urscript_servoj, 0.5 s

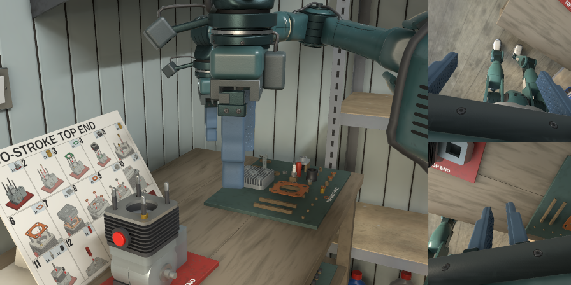R joints 105 51 -101 101 -81 89 35, 464 -244 261, 0 0 -100, 24 -97 0, 19. L joints 137 47 -115 119 122 -85 64, 357 179 359, 0 0 -100, 0 -100 0, 110. Torso joints 486. Base. Camera 307 642 516, 16 -94 -29, -99 -17 0
servoj([1.8267, 0.8963, -1.7546, 1.7683, -1.4069, 1.5555, 0.6101]) # right
rq_move(211) # right
servoj([2.3855, 0.8130, -2.0066, 2.0798, 2.1311, -1.4912, 1.1233]) # left
rq_move(0) # left
set_torso([0.486])
set_base([0.000, 0.000, 0.0000])

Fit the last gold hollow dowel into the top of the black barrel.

servoj([1.8279, 1.3341, -1.8071, 1.9948, -1.5081, 1.5578, 0.0423]) # right
rq_move(204) # right
servoj([2.3854, 0.8121, -2.0070, 2.0806, 2.1300, -1.4906, 1.1245]) # left
set_base([0.000, 0.000, -0.0001])
